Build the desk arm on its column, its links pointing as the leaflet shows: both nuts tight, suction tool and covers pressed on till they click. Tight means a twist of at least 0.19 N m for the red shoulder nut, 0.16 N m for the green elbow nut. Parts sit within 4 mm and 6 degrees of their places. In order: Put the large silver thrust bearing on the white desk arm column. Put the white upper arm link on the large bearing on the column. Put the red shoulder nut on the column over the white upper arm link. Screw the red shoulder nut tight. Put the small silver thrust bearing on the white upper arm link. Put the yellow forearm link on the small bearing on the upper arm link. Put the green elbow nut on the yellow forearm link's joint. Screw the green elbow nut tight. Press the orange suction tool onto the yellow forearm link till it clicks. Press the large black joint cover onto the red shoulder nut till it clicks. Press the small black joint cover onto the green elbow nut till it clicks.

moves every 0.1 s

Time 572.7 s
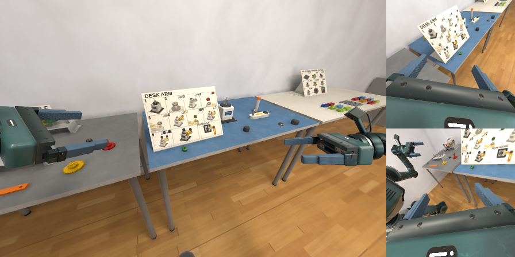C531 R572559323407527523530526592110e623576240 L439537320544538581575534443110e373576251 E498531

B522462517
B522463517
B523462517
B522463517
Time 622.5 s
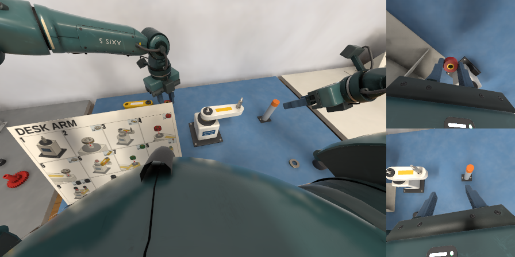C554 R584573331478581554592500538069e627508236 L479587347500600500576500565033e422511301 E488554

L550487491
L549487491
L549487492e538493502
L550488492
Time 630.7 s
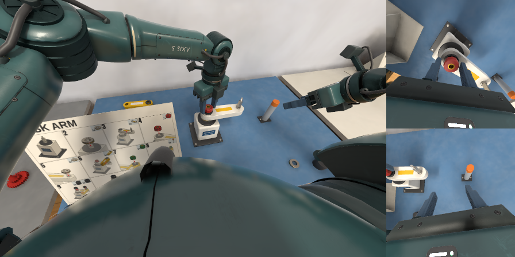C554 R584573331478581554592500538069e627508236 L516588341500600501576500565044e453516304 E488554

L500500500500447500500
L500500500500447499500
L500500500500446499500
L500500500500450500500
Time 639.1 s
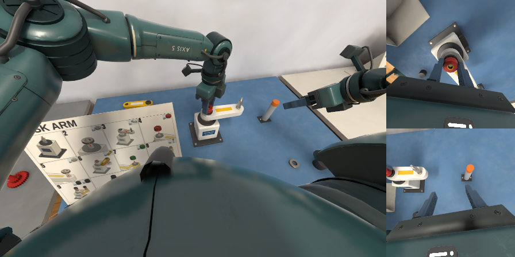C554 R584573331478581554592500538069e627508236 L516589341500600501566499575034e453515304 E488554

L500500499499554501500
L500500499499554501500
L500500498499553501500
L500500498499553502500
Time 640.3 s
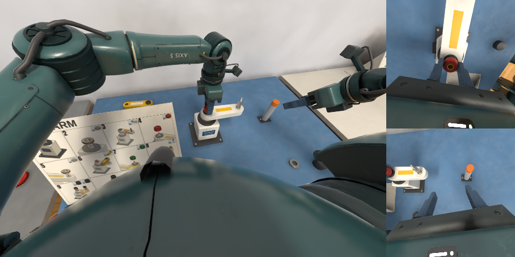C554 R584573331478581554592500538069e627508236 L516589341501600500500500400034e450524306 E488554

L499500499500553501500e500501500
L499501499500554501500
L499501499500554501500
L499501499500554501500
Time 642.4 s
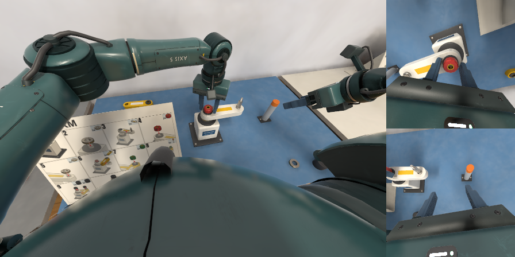C554 R584573331478581554592500538069e627508236 L516589341500600501404500527044e449528306 E488554

L500500500500447500500e501494499
L500500500500447500500
L500500500501446499500
L500500500500446499500
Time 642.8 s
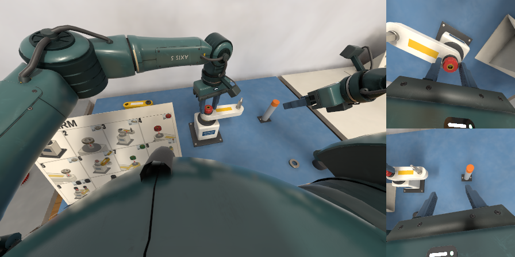C554 R584573331478581554592500538069e627508236 L516589341500600501414500449044e450526306 E488554

L500500500500447499500
L500500500500447500500
L500500500500447500500
L500500500501447500500
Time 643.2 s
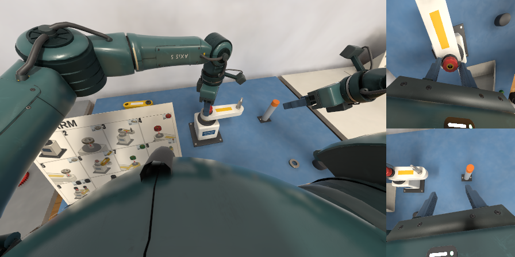C554 R584573331478581554592500538069e627508236 L516589341500600500477500403044e450525306 E488554

L500500500501447500500
L500500500500447499500
L500500500500446499500e502492499
L500500500501446500500
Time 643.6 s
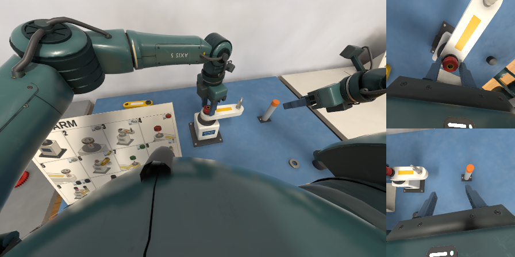C554 R584573331478581554592500538069e627508236 L516589341500600500554500416044e451522305 E488554

L500499500501447500500
L500500500500447499500
L500500500500447499500
L500500500500447500500
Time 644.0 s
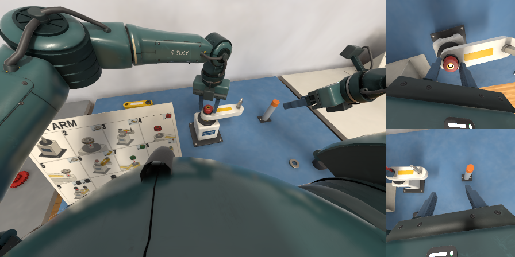C554 R584573331478581554592500538069e627508236 L516589341500600501598500481044e451520305 E488554

L500500500500447500500
L500500501501446500500
L500500500501447500500
L500500499500447499500
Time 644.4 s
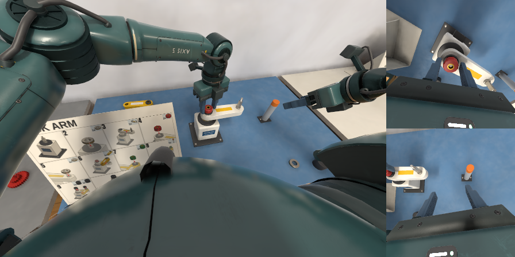C554 R584573331478581554592500538069e627508236 L516589341500600501582500557044e453517304 E488554

L500500500500447499500
L499499501500447500500
L500500500500447500500
L500500500501450500500
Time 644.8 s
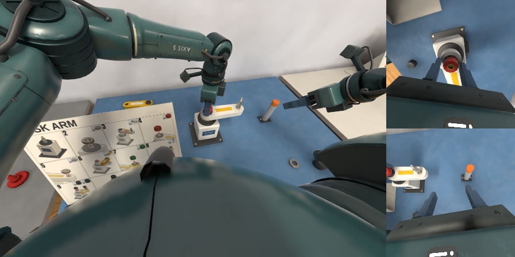C554 R584573331478581554592500538069e627508236 L516589341500600500516500599044e454514303 E488554

L500500500500469500500
L500500500500489500500
L500500500
hold
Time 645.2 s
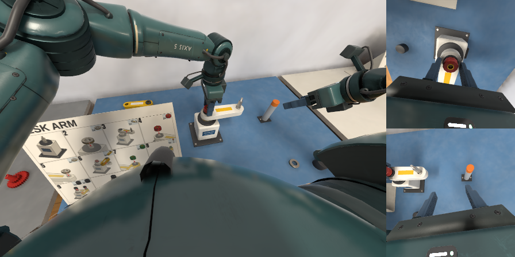C554 R584573331478581554592500538069e627508236 L516589341499600501487499599044e455513303 E488554

L500500500500501500460
L500500500500502500460
L500500500500506500463
L500500499500524500500
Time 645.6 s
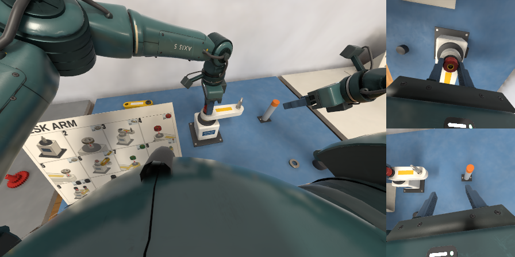C554 R584573331478581554592500538069e627508236 L516589341499600501492499600034e455513303 E488554

L500500499499543500500
L500500499499552500500
L500500499499553500500
L500500499499553501500
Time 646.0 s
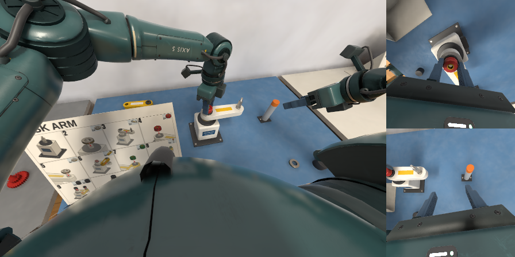C554 R584573331478581554592500538069e627508236 L516589341500600501551499586034e453516304 E488554

L500500499499553501500
L500500499499553501500
L500500499499553501500
L500500499499554502500
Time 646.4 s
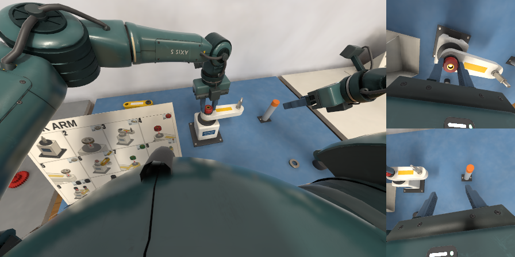C554 R584573331478581554592500538069e627508236 L516589341501600501599499514034e451519305 E488554

L500500499500554502500
L499500498500553502500
L499500498500553502500
L499500499500554502500
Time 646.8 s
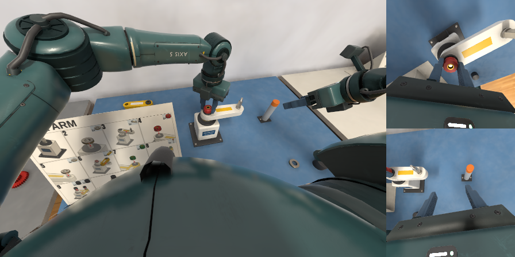C554 R584573331478581554592500538069e627508236 L516589341501600501585500447034e450522305 E488554

L499500499500553502500
L499500499500553502500
L499500499500554502500
L499500499500554502500
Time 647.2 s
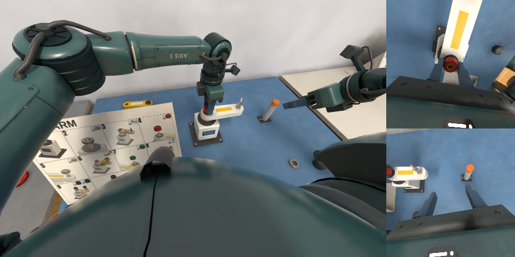C554 R584573331478581554592500538069e627508236 L516589341501600500510500400034e450524306 E488554

L499500499500553501500e501500500
L499500499500553501500
L499500499500553501500
L499500499500554501500
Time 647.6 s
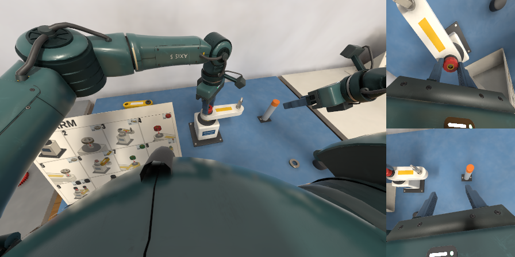C554 R584573331478581554592500538069e627508236 L516589341501600500435500424034e450525306 E488554

L499500499500553501500
L500500499500553501500
L500500499501553501500
L500500499501554501500
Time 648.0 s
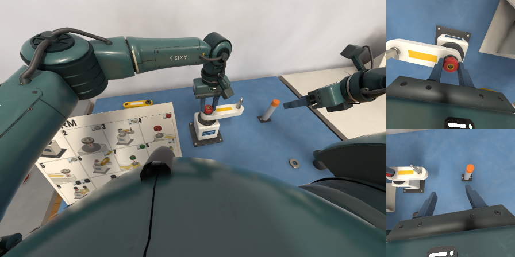C554 R584573331478581554592500538069e627508236 L516589341501600500401501484034e449527306 E488554

L500500499500554501500
L500500499500553501500
L500500499500549502500
L500500499500531502500
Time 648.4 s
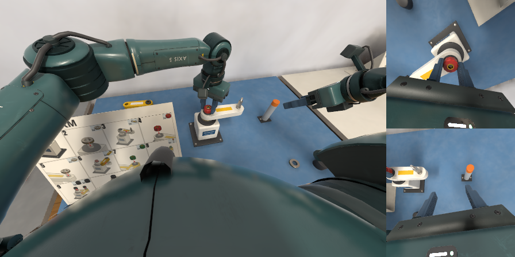C554 R584573331478581554592500538069e627508236 L516589341501600500425500566034e449528306 E488554

L500500499500511501500
hold
hold
L500500499500499501514
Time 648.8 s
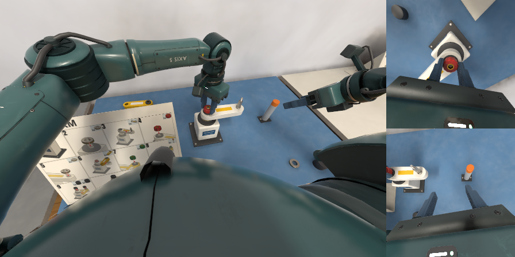C554 R584573331478581554592500538069e627508236 L516589341501600500432500573034e449528306 E488554

L500500499500494501510
L500500500501475501500
L500500500501457500500
L500500500500448500500
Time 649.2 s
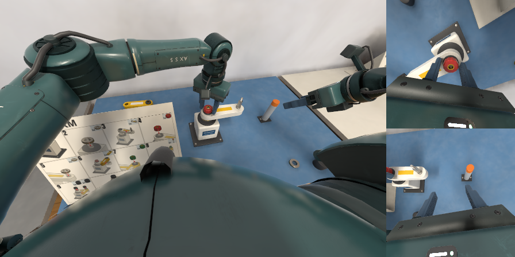C554 R584573331478581554592500538069e627508236 L516589341500600501411500546044e449528306 E488554

L500500501500446500500
L500500500500447500500
L500500500500447499500e501494500
L500500500501447499500
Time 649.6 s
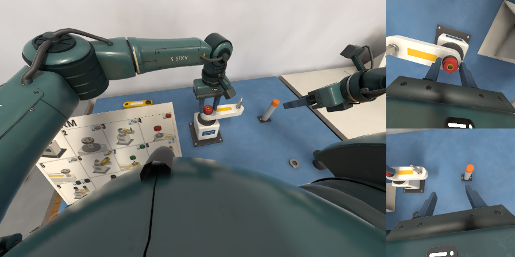C554 R584573331478581554592500538069e627508236 L516589341500600500406500467044e450526306 E488554

L500500500501446500500
L500500500500446500500
L500500500500446499500
L500500500501447499500
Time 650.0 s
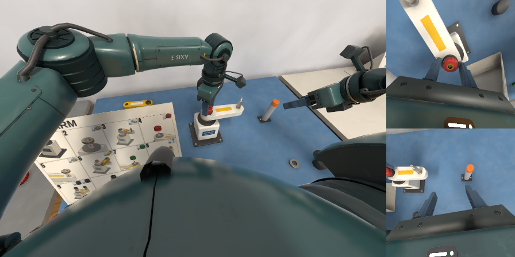C554 R584573331478581554592500538069e627508236 L516589341500600500450500414044e450525306 E488554

L500500500501446500500
L500500500500446500500
L500500500500446499500
L500500500501446499500
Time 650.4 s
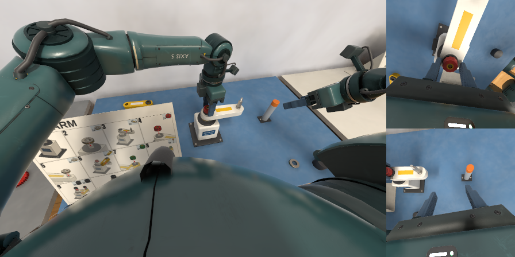C554 R584573331478581554592500538069e627508236 L516589341500600500538501407044e450523306 E488554

L499500500501447500500
L500500500500447500500
L500500500500446499500e503492499
L500500500500446499500
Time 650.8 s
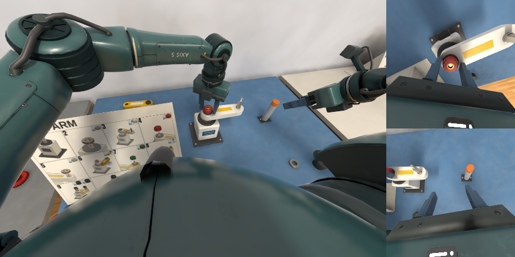C554 R584573331478581554592500538069e627508236 L516589341500600501593500463044e451521305 E488554

L500499500501446500500
L500500500500446500500
L500500500500447499500
L500500501501447499500
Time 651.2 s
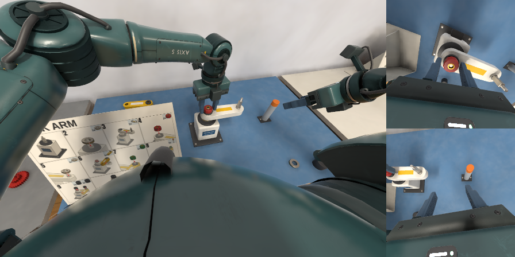C554 R584573331478581554592500538069e627508236 L516589341500600501591500542044e452518305 E488554

L500500500500450500500
L500500500500469500500
L500499500500489500500
L500500500500498500500
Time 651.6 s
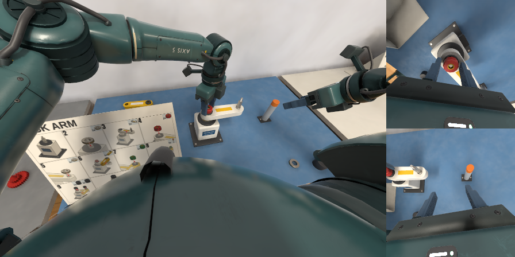C554 R584573331478581554592500538069e627508236 L516589341500600501561500579044e453516304 E488554

L500500500
hold
L500500500500501500460
L500500500500501500460
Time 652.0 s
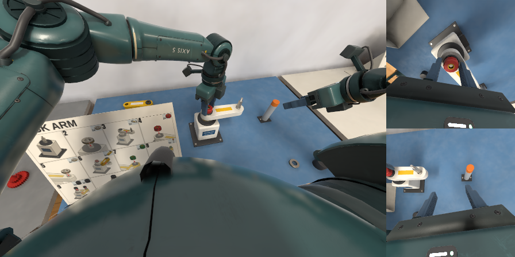C554 R584573331478581554592500538069e627508236 L516589341500600501561500579038e453516304 E488554

L500500500500505500462
L499500499500523500500
L499500499499540501500
L500500499499548501500
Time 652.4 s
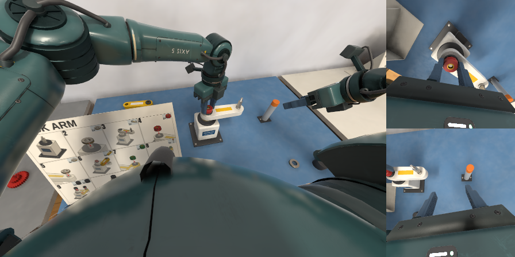C554 R584573331478581554592500538069e627508236 L516589341500600501583500556033e452518304 E488554

L500500499500550501500
L500500499500550501500
L499500499500550501500
L499500499500550501500
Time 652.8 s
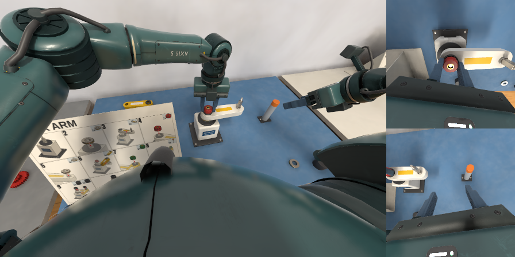C554 R584573331478581554592500538069e627508236 L516589341501600501599499484033e451521305 E488554

L500500499500549502500
L500500499500549502500
L500500499500550501500
L500500499500550501500
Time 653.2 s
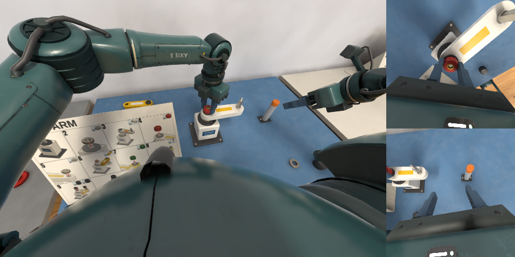C554 R584573331478581554592500538069e627508236 L516589341501600501562500421033e450523305 E488554

L500500499500550502500
L500500499500549501500
L500500499500546501500
L500500499500529501500
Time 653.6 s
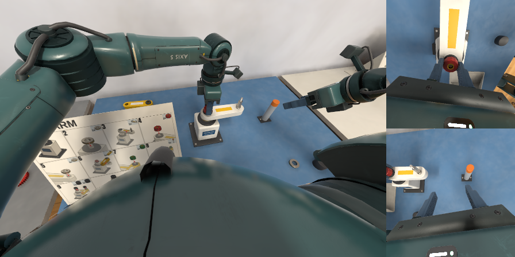C554 R584573331478581554592500538069e627508236 L516589341500600500494500400033e450525306 E488554

hold
hold
hold
L500500499500510500500
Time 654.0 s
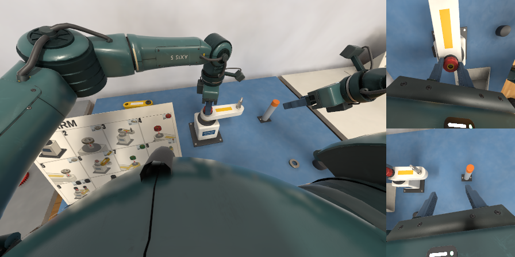C554 R584573331478581554592500538069e627508236 L516589341500600500484500401033e450525306 E488554

L500500499500520500500
L500500499500523501500
L500500499500523501500
L500500499500523500500
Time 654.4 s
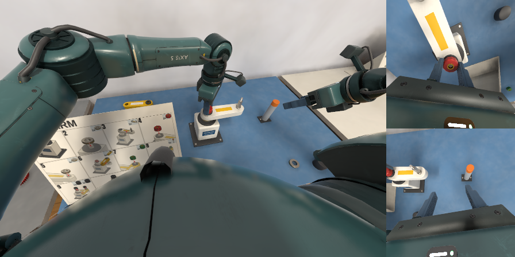C554 R584573331478581554592500538069e627508236 L516589341500600501458501409033e450526306 E488554

L500500499500523500500
L500500499500523501500
L500500499500524501500
L500500499500524501500
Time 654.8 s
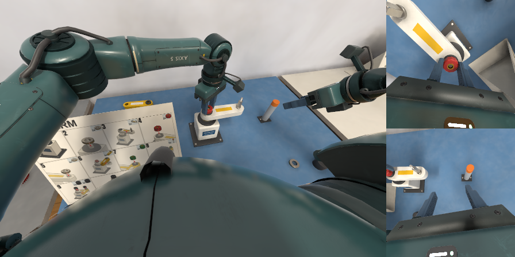C554 R584573331478581554592500538069e627508236 L516589341500600501427501432033e450526306 E488554

L500500499500523501500
L500500499500518501500
L500500500500498500500
hold
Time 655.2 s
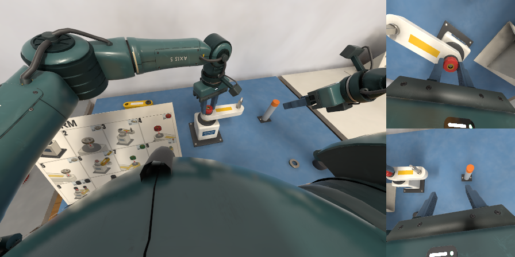C554 R584573331478581554592500538069e627508236 L516589341500600501415501447033e449527306 E488554

hold
hold
hold
L500500500500499500517
hold
